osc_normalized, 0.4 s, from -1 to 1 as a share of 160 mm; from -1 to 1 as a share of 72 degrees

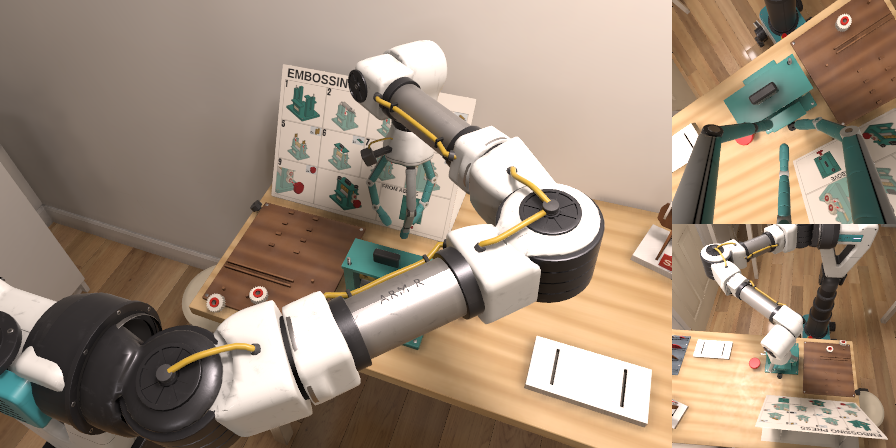R 519 -274 161, -19 1 -98, 89 43 -17, 38, tips 0 -26 199, 22 13 200, -22 13 200. Base. Camera -126 -468 936, 59 30 -75, 35 -93 -9

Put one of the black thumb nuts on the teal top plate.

[0.124, -0.015, -0.510, 0.104, 0.121, 0.312, 0.56, 0.000, 0.000, 0.000, 0.000, 0.000, 0.000, 0.000, 0.000, 0.000, 0.000, 0.000, 0.000]
